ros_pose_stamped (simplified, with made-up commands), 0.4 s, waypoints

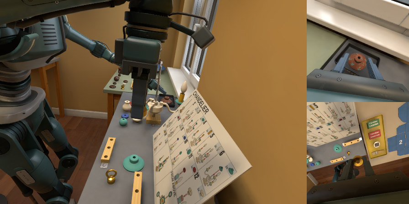R 368 -464 344, -1 0 -100, -32 -95 0, 29. L 696 268 81, 83 2 -56, 1 -100 -1, 54. Base. Camera 307 -727 483, 29 86 -42, 96 -26 12
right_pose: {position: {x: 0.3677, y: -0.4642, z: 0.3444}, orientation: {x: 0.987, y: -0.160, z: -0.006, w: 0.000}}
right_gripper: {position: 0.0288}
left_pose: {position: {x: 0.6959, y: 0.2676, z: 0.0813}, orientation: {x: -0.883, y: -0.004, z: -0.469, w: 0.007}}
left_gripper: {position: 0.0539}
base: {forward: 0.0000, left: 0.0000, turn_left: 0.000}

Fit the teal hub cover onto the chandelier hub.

right_pose: {position: {x: 0.3674, y: -0.4638, z: 0.3449}, orientation: {x: 0.987, y: -0.160, z: -0.006, w: 0.001}}
right_gripper: {position: 0.0000}
left_pose: {position: {x: 0.5502, y: 0.2974, z: 0.0938}, orientation: {x: -0.883, y: -0.004, z: -0.469, w: 0.006}}
